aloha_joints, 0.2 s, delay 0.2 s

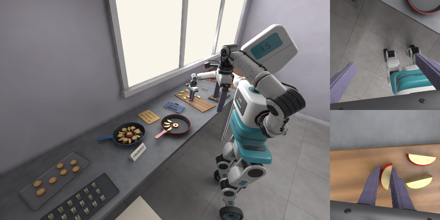R joints 74 81 -83 86 -92 80 -27, 416 -536 890, 1 0 -100, 53 -85 1, 22. L joints 154 35 -108 95 143 -107 60, 325 164 1294, 0 0 -100, 0 -100 0, 128. Torso joints 390. Base. Camera 514 879 1718, 11 -82 -57, -99 -13 0
[2.687, 0.603, -1.883, 1.650, 2.497, -1.866, 1.042, 1.00, 1.288, 1.411, -1.450, 1.504, -1.606, 1.399, -0.464, 0.18, 0.390, 0.000, 0.000, 0.000]

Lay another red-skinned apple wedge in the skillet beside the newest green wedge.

[2.687, 0.604, -1.883, 1.650, 2.497, -1.866, 1.041, 1.00, 1.298, 1.414, -1.441, 1.510, -1.605, 1.419, -0.463, 0.15, 0.390, 0.000, 0.000, 0.000]
